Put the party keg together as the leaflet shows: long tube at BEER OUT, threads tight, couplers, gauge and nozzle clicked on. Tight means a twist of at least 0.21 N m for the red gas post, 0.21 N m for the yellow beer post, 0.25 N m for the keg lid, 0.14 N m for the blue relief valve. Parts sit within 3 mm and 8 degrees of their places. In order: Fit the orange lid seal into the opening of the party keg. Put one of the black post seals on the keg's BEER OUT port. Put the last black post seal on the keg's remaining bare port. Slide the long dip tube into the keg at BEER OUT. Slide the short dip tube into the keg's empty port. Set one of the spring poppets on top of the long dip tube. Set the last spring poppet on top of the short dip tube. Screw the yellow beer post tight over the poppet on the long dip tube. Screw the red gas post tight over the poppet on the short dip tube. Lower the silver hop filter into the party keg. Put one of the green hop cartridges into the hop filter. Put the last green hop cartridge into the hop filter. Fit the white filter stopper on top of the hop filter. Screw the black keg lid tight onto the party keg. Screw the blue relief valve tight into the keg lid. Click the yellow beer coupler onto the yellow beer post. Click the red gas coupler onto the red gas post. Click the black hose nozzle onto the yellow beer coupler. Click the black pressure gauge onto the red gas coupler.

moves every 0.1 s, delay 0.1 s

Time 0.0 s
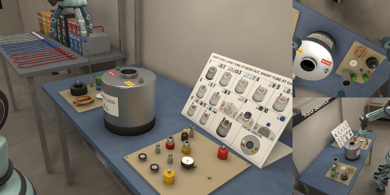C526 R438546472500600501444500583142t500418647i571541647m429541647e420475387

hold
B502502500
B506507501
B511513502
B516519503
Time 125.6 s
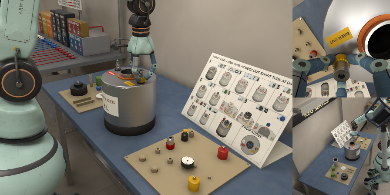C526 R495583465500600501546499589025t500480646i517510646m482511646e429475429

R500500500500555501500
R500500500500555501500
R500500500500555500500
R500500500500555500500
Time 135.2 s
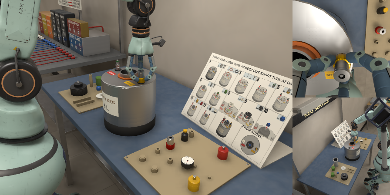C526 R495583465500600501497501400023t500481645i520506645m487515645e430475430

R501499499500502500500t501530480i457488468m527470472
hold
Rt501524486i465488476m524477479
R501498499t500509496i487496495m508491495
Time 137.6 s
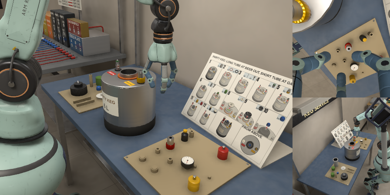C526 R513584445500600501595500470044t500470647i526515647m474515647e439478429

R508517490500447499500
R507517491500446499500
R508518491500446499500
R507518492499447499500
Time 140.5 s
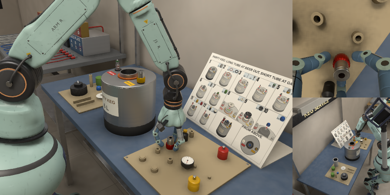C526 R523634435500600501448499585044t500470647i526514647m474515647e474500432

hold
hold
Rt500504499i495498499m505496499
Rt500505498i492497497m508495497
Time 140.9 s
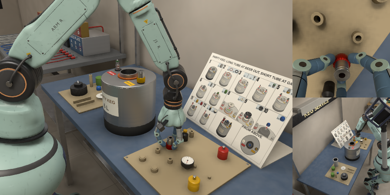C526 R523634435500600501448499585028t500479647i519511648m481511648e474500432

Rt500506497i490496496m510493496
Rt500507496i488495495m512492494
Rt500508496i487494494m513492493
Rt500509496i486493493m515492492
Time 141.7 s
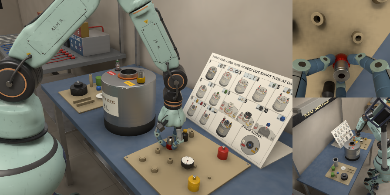C526 R523634435500600501448499585025t500480646i517511647m481510647e474500432

R499470501
R498458502500499500500
R497450504500496500500t500501500i499499499m503500499
R496448506500492500500t500502501i498498500m505500499
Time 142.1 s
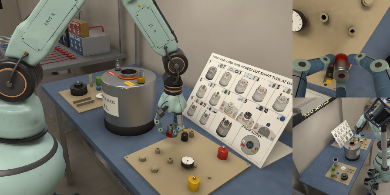C526 R522619435501600501447500585025t500480646i517511647m481510647e466493431

R493447509500487500500t500504500i497497499m507500498
R491448512500482500500t500506499i495496498m509498497
R488450515500477501500t500507498i492495497m510496496
R486452518500474501500t500507497i489494496m511493495
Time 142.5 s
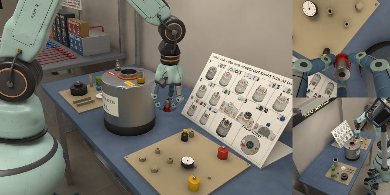C526 R518596440501600501429500571026t500480648i520510648m482512647e450482430

R483454523500472500500
R480458526500470500500
R476463530500468501500
R474467533500467501500
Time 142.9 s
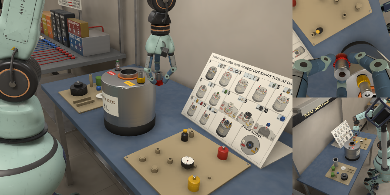C526 R510576450501600501406501534025t500480648i519510648m482511647e435476429

R472471537500467500500
R470478539500468500500
R468484541500470501500
R467488542501474501500
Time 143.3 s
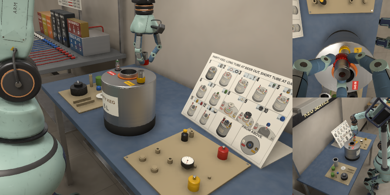C526 R497564466502600500401502485025t500480648i519510648m482511647e425474427

R466494543501478501500
R465499543501482501500
R466504542501484501500
R467508541501485501500
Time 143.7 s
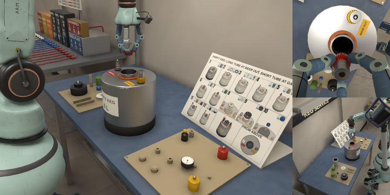C526 R481562484501600500411501455025t500480648i519510648m482511647e422473426

R473512534500489501500
R481514526500493501500
R489514515
R496512505
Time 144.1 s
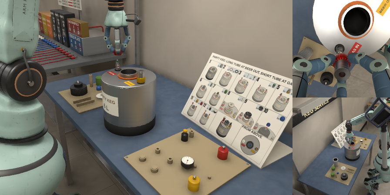C526 R471567498501600500419500442025t500480648i519510648m482511647e425474430

R499507500501500500500
hold
hold
R501505501
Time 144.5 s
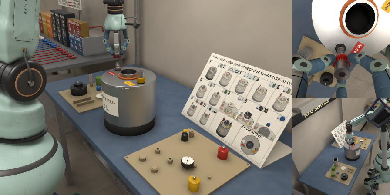C526 R470569498501600500419501442025t500480648i519510648m482511647e425474431

R501511502
R500515502
R500517501
R500514500
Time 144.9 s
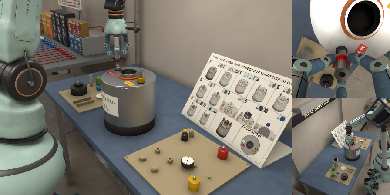C526 R470575499501600500419501442025t500480648i519510648m482511647e427475432

R500510500
R500509499
R500509499
R500508500
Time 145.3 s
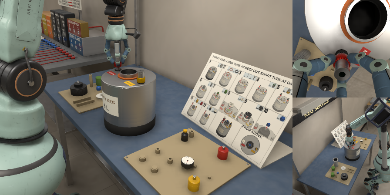C526 R471579499501600500419501442025t500480648i519510648m482511647e428475434

R500506501
R500504500
Rt500501499i497499498m501498499
Rt500501498i495499497m502496498
Ri493498496m504495498
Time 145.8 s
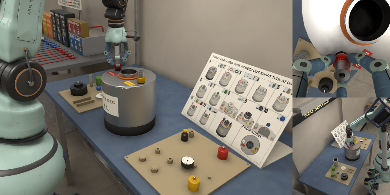C526 R471581499501600501419501442027t500480647i519510648m482511647e429476435

R500501500500504500500t500504497i491497495m506493497
R500500500500525500500t500506497i489497495m508492496
R500500501500546500500t500507498i488496496m510492496
R500500501500556500500
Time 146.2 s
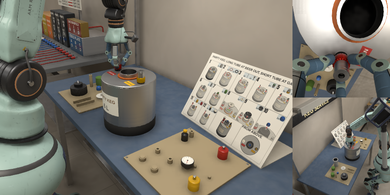C526 R470582498501600501406501465026t500479646i518511646m481509647e429476435

R500500501500557500500
R501500500500558500500
R501501500500558500500
R500501500500558500500
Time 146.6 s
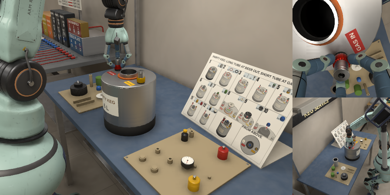C526 R471582498501600501413500549025t500480647i518511647m481509647e429476435

R500500500500558500500
R501501500500558500500
R500501500500557500500
R500500500500558501500
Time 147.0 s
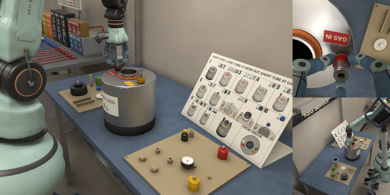C526 R470582498501600501482500598025t500480647i518511647m481509647e429476435

R500501500500557501500t500502500i499498500m503501499
R500501500500558500500t500503500i498497500m505501498
R500501499500559500500t500505499i497497499m507501497
R500501500500559500500t500507498i494497498m509499496
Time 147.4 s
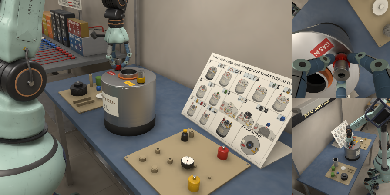C526 R470582498501600501564499577027t500479648i519510648m482511647e429476435

R499501501500558500500t500508497i491497496m509496495
R499501501500558500500t500509496i487497495m509493495
R500501501500559500500
R500500501500558500500
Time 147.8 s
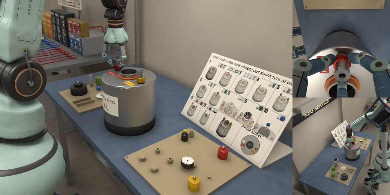C526 R470582498501600501600499499025t500481647i519511647m483512646e428476435

R500500500500558500500t500500499i497498499m501497500
R500501500500558500500i496497498m503495500
R500500500500557500500i494496498m504493500
R500500500500557500500t500503500i491495497m506491499
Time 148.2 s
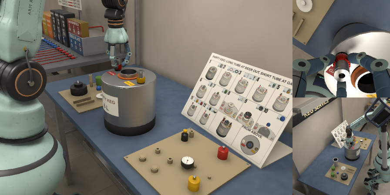C526 R470582499501600501563500423027t500479647i519510647m482511648e429476435

R500501501500558500500t500505499i489495496m508491497
R500501501500558500500t500508499i487495495m509491495
R500501501500554500500
R500501501500533500500
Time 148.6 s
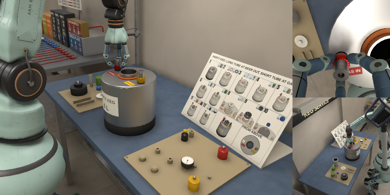C526 R470582498501600501481501402025t500479648i518510647m481509648e429476435

R500501501500511500500t500503498i498499499m504501497
R499501501500502500500t500504496i497498498m505503496
Rt500505494i496497497m505504496
Rt500506494i493495496m508501495
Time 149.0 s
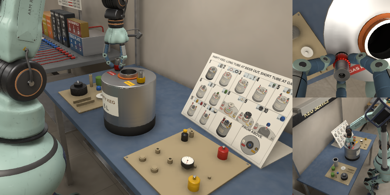C526 R470582499501600501463501407027t500480646i519511647m482512647e429476435

Rt500505497i494496497m506499498
Rt500501500i498499499m501498500
Rt500499502i501501500m498499501
Rt500497502i503502501m496500501
Rt500495501i504503501m494502501
Rt500493500i505503500m494502500
